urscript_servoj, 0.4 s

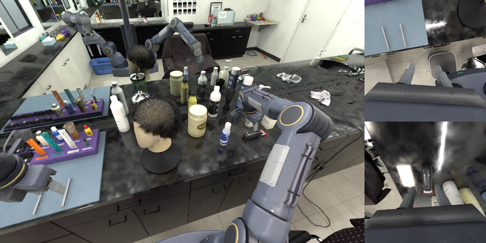R joints 36 41 19 63 -54 71 -99, 519 -563 103, -4 -35 -94, 100 3 -6, 47. L joints -76 -25 -51 112 -39 85 15, 334 269 262, 16 -4 -99, -26 -96 0, 50. Torso joints 583. Base. Camera 52 -25 683, 71 -22 -67, -29 -96 0
servoj([0.6322, 0.7143, 0.3231, 1.0973, -0.9393, 1.2336, -1.7340]) # right
rq_move(146) # right
servoj([-1.3311, -0.4301, -0.8822, 1.9510, -0.6776, 1.4911, 0.2609]) # left
rq_move(139) # left
set_torso([0.583])
set_base([0.000, 0.000, 0.0000])

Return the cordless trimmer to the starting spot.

servoj([0.5992, 0.5788, 0.3502, 1.0931, -0.8800, 1.3297, -1.7766]) # right
servoj([-1.3317, -0.4294, -0.8831, 1.9503, -0.6773, 1.4907, 0.2604]) # left
